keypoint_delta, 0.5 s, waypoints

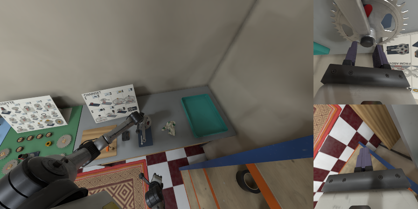R -7 879 -22, 4 88 47, 40 -44 80, 0. L -117 823 387, 14 90 40, -95 0 32, 41. Base. Head 35 57. Camera 949, 0 84 54, 100 0 0

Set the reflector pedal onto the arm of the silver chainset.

R500500500 L499484498496501500504500497 B500500500 E501500
